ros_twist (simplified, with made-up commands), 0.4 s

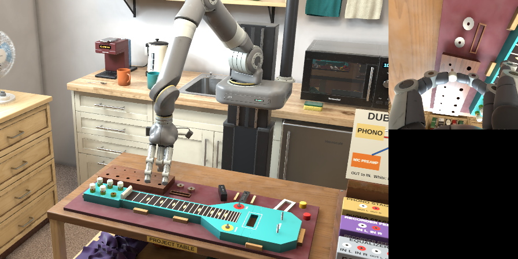R 557 -159 82, 1 -1 -100, 99 17 1, 12, tips 0 -20 156, 30 110 169, 0 15 159, -30 112 167. Base. Camera 1970 448 809, -88 -31 -35, -34 94 2

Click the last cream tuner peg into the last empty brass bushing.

twist: {linear: {x: 0.211, y: -0.113, z: 0.039}, angular: {x: 0.01, y: -0.04, z: -0.89}}
gripper: {position: 0.000}
thumb: {thumb_x: 0.000, thumb_y: 0.000, thumb_z: 0.000}
index: {index_x: 0.000, index_y: -0.010, index_z: 0.006}
middle: {middle_x: 0.000, middle_y: 0.000, middle_z: 0.000}
ring: {ring_x: 0.000, ring_y: -0.023, ring_z: 0.015}
cmd_vel: {linear: {x: 0.000, y: 0.000}, angular: {z: 0.000}}
